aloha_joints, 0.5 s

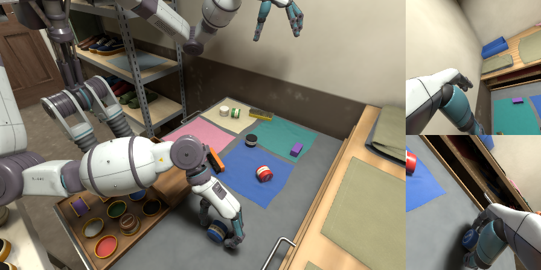R joints 38 24 -39 97 -2 -79 38, 701 -169 36, -1 -26 -97, 100 -5 0, 66, tips 21 15 153, 30 101 155, 5 102 155. L joints 36 44 5 126 32 -96 29, 634 427 420, 17 4 -98, -96 -22 -18, 119, tips 21 14 152, 30 -130 154, 6 -130 154. Torso joints 526. Base. Camera 804 -412 606, -39 66 -64, 87 50 -2
[0.624, 0.773, 0.086, 2.191, 0.562, -1.683, 0.505, 1.00, 0.021, 0.014, 0.152, 0.030, -0.130, 0.154, 0.006, -0.130, 0.154, 0.663, 0.423, -0.683, 1.686, -0.039, -1.373, 0.658, 0.55, 0.021, 0.015, 0.153, 0.030, 0.101, 0.155, 0.005, 0.102, 0.155, 0.526, 0.000, 0.000, 0.000]

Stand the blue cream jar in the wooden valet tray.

[0.622, 0.772, 0.087, 2.190, 0.563, -1.681, 0.505, 1.00, 0.021, 0.014, 0.152, 0.030, -0.130, 0.154, 0.006, -0.130, 0.154, 0.759, 0.341, -0.871, 1.560, -0.298, -1.580, 0.604, 0.55, 0.021, 0.015, 0.153, 0.030, 0.100, 0.155, 0.005, 0.102, 0.155, 0.527, 0.000, 0.000, 0.000]
